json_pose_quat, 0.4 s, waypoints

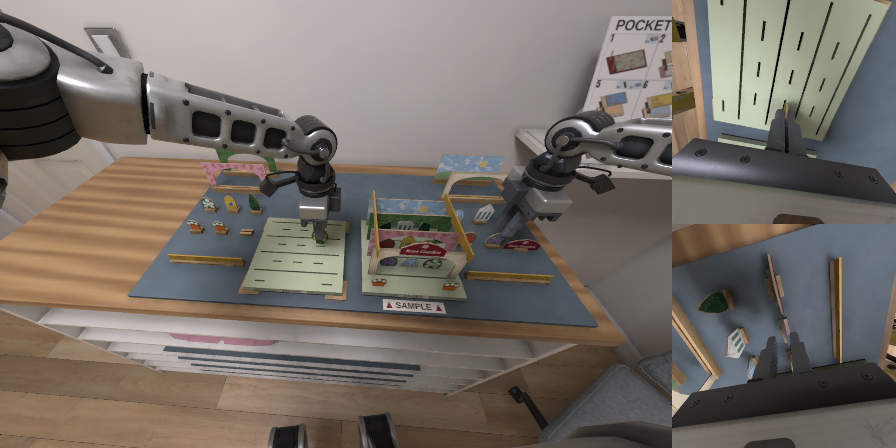R 423 -417 938, 0 -1 -100, -99 16 0, 18. L 452 -5 933, -1 0 -100, 99 -16 -1, 2. Base. Head -6 46. Camera 120 -8 1300, 69 -7 -72, -10 -100 0
{"right": {"position": [0.423, -0.417, 0.938], "rotation": [0.002, 0.647, -0.762, 0.002], "gripper": 0.018}, "left": {"position": [0.452, -0.005, 0.933], "rotation": [0.003, -0.763, -0.646, 0.004], "gripper": 0.002}, "base": [0.000, 0.000, 0.000], "head": [-0.099, 0.801]}

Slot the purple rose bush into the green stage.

{"right": {"position": [0.423, -0.417, 0.936]}, "left": {"position": [0.452, -0.004, 0.928], "rotation": [0.002, -0.763, -0.646, 0.004], "gripper": 0.000}}
